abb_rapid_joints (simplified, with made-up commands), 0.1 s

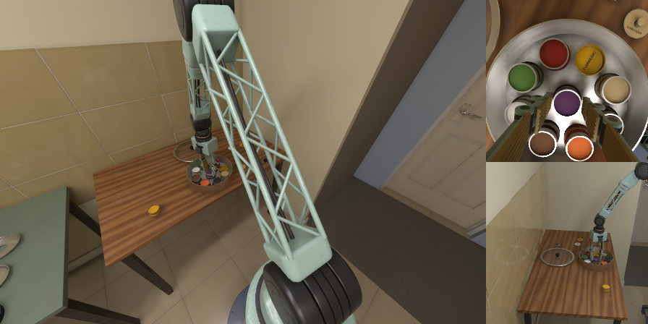R joints 11 44 108 0 28 61, 760 -143 57, 0 0 -100, -95 -32 0, 61. Torso joints 151. Base. Camera 46 157 769, 59 -47 -65, -62 -78 0
MoveAbsJ [11.0,44.5,108.0,-0.3,27.6,60.6], v10, fine, tool0;
g_MoveTo 61.2;
Set_torso [151.3];
Set_base [0.0,0.0,0.0];

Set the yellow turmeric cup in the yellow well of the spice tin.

MoveAbsJ [10.8,43.1,107.9,-0.3,29.0,60.9], v80, fine, tool0;
